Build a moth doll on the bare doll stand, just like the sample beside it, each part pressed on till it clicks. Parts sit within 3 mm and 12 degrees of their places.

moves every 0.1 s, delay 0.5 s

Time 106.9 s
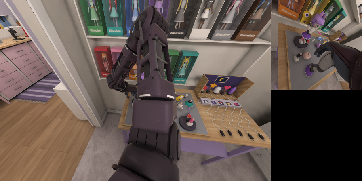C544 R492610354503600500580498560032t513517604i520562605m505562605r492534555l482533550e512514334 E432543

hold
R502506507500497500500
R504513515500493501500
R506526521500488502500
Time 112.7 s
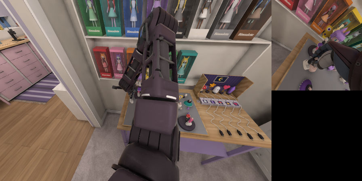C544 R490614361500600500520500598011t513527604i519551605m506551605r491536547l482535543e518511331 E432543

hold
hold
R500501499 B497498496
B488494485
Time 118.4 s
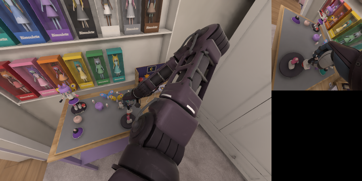C545 R486617335500600500408500539011t513527604i520551605m505550605r491536547l481535543e549522316 E432543

R495507494
R492514489500499500500
R491518487e503527510
R492518488500499499500e505527508
R493518490e504525507
R495517491e503522505
R496514494e501515504
R498511496e501509502
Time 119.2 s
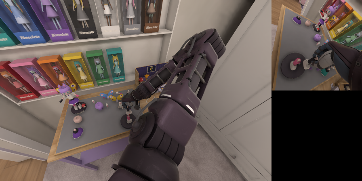C545 R484621332500600500407500538011t513527604i520551605m505550605r491536547l481535543e550528318 E432543

R498510497e500507502
R498509497e501507501
R498507497e500504501
Re499499501
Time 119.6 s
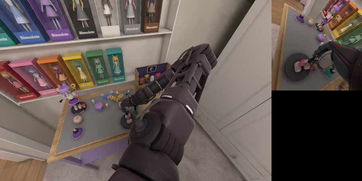C545 R483626330501600500407501538011t513527604i520551605m505550605r491536547l481535543e552537320 E432543

hold
hold
R498505497t501515495i499494499
R498508497t501518493i498493498m500491496
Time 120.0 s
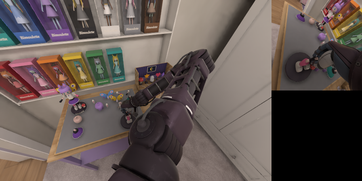C545 R482629330501600500407501538011t513527604i520551605m505550605r491536547l481535543e553540320 E432543

R498510497e499506502
R498510497t502519493i498492497m499490495e501507501
Rm499490496e500505501
R498508498
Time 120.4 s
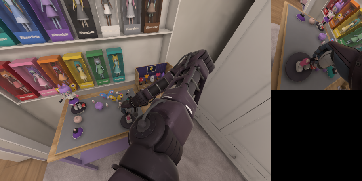C545 R483629330501600500407501538011t513527604i520551605m505550605r491536547l481535543e553540320 E432543

hold
hold
R498506498
R498504498
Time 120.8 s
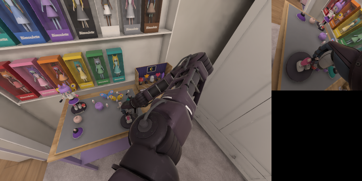C545 R482631330500600500407500537010t513527604i519550605m504550604r491536547l481535543e553543321 E432543

R498503498e501500499
R498502498t501515495i500495498m500493497e503500498
Rt500505499i500498500m500498499e502499499
R498502497t500499500i500501500m500501500
R498502497499499499500t500497500i499503500m500503500
Rt500496500i500505500m500505500e500498500
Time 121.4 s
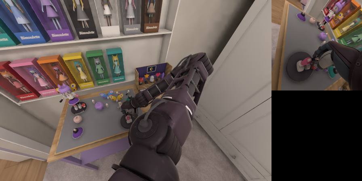C545 R482630330501600500407501537010t513527604i519550605m504550605r491536547l481535543e554543320 E432543

Rt499495500i500506500m500506500r500498502l501498502
Rt500497500i500504500r500499502l500499502
R498503496500500500500t500499500m501503500r500498505l500499504
Rl500499503
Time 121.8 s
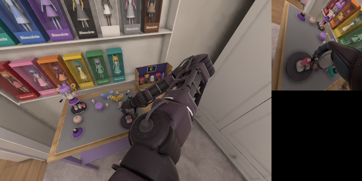C545 R483630330501600500407501538013t513525605i520551605m504551605r491536547l481535543e555543319 E432543

hold
Rr500500502l500500501
Rl501500501
Rr500500502l501500501
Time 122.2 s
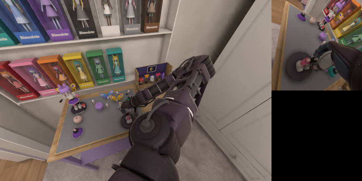C545 R483630330501600500407501537024t513521605i520557605m504557605r491535549l482534545e555544319 E432543

Rl501500501
Rr500500502l500500501
Rl500500501
R499503496l500500501
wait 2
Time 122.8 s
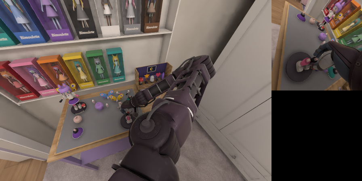C545 R482630330500600500407501537024t513521605i520557605m505558605r491534555l482533549e556544319 E432543

hold
R497490496t500492500i500508500m500507500
R492476497e499478497
R476474501500497499500t500494500e485480508
R457480505499495499500
R445491508499493499500
R441497509499492500500
R441500507500491500500
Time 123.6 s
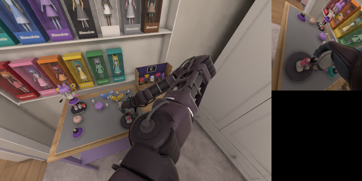C545 R482627330501600500407501537032t513517605i520562605m505562605r491534556l482533550e556541317 E432543

R442500504500491500500
R441501498500492500500
R442501492500492500500
R442501483500492500500
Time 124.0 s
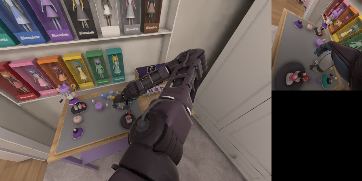C545 R467619334501600499405501531039t513513605i520565605m505565605r491534556l482533550e543543327 E432543

R446501476500492500500
R449501468501492500500e461522502
R452501463501491500500e463516500
R455505460500491500500
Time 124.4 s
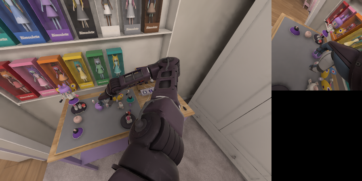C545 R444618337501600499402501520039t513513605i520565605m505565605r491534556l482533550e526558334 E432543

R459511460500492500500
R463522464500492500500
R469532469500493500500
R480537478500495500500
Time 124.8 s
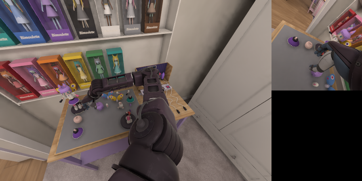C545 R423618328501600500400501509039t513513605i520565605m505565605r491534556l482533550e506569336 E432543

R491533487500497501500
R498521495
R501508497
hold
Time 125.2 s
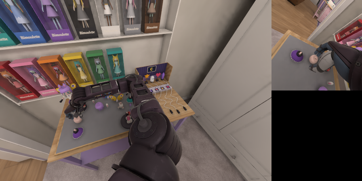C545 R407623315501600500400501498039t513513605i520565605m505565605r491534556l482533550e489578332 E432543

hold
hold
hold
hold
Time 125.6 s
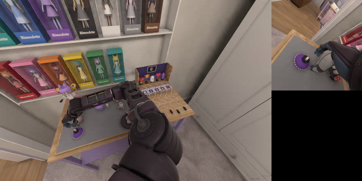C545 R403634311500600500400500495039t513513605i520565605m505565605r491534556l482533550e487583329 E432543

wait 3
R501501497
hold
hold
R501501497
hold
hold
R500504492
R500507487
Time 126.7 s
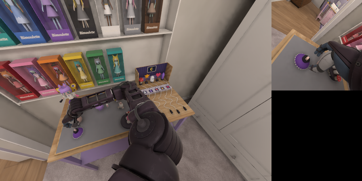C545 R403634311500600500400500495039t513513605i520565605m505565605r491534556l482533550e487582329 E432543

R500509486
R501510488t500504500i500496500m500496500
R501514492500499499500t500506499i500498500m500498500r500500499
R501518495t500503500i500497500m500497500r501500500
R500516497t500504499r500500499
R500512498t500499500i500501500m500501500r500500501
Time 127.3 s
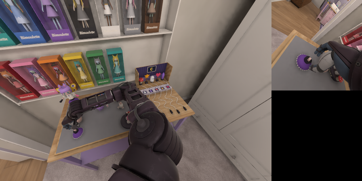C545 R403635308500600500400500495039t513513605i520565605m505565605r491534556l482533550e487584328 E432543

R501507498t500504500i500498500m500498500r500500499
Rt500499500i500499500m500499500r500500501
Rt500499500m500499500r499500500
Rt500504500i500495500m500495500r500500501
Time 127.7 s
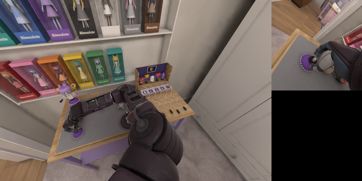C545 R403641306500600500400500494031t513518604i520562605m505562605r492534555l482533550e486586327 E432543

Rt500510500i500489500m500489500
Rt500510500i500489500
Rt500501500i500501500m500501500r500500499
Rt501507497i499501498m500501498r500500497l500500498
Rt501512495i499499498m500499497l501500498
